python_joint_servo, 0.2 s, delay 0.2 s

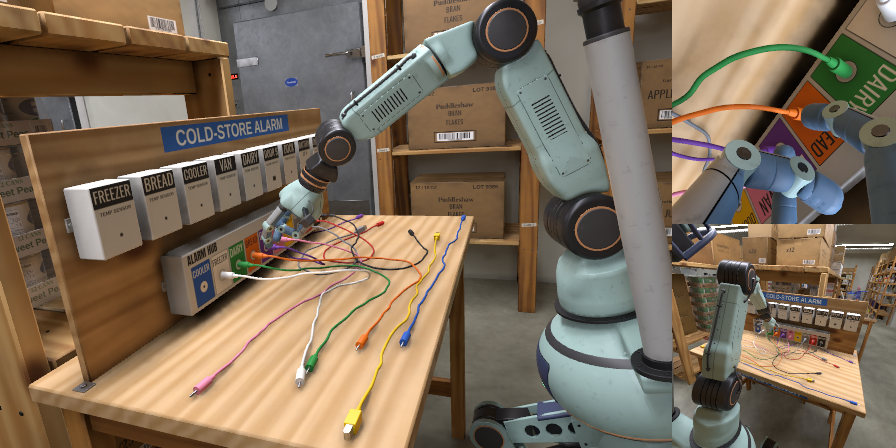R joints -15 5 106 -24 22 28, 566 113 99, 58 4 -81, 81 6 58, 33, tips 0 28 102, 20 11 146, -20 12 147. Torso joints 81. Base. Camera 103 909 371, 37 -89 -26, -93 -36 -8
arm.servo_j([-0.255, 0.094, 1.852, -0.414, 0.387, 0.496])
arm.gripper.move(0.033)
arm.move_thumb(0.000, 0.028, 0.102)
arm.move_index(0.020, 0.011, 0.146)
arm.move_middle(-0.020, 0.012, 0.147)
torso.move(0.081)
base.move(0.000, 0.000, 0.000)

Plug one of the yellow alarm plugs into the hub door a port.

arm.servo_j([-0.278, -0.064, 2.038, -0.045, 0.323, -0.039])
